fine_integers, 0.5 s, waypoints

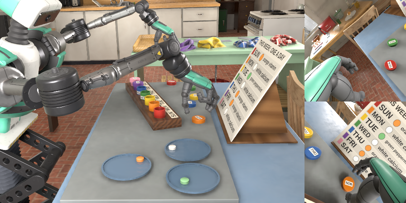R 686 -103 56, 0 1 -100, 96 27 0, 55, tips 15 11 124, 24 81 125, 6 82 125, -10 41 66, -21 39 60. L 588 422 135, -1 0 -100, -100 8 1, 55, tips 15 -12 124, 24 -82 125, 6 -82 125, -10 -40 66, -22 -39 59. Base. Camera 592 -1100 434, -5 94 -33, 100 4 -3
68605,-10332,5574,-18951,-24996,-58,5499,1482,1137,12422,2352,8120,12534,606,8151,12473,-979,4054,6579,-2106,3878,5963,58766,42195,13516,21285,-23083,-105,5497,1492,-1181,12442,2371,-8178,12531,608,-8176,12522,-961,-3979,6625,-2155,-3944,5935,0,0,0

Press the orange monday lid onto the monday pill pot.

68601,-10287,4409,-19038,-24952,-31,4947,1482,1537,12422,2352,7720,12534,606,7851,12473,-982,4059,6575,-2082,3869,5969,59384,41073,13301,21283,-23080,-101,5473,1491,-1169,12442,2367,-8232,12529,604,-8250,12519,-961,-3981,6639,-2129,-3940,5843,1,7,2
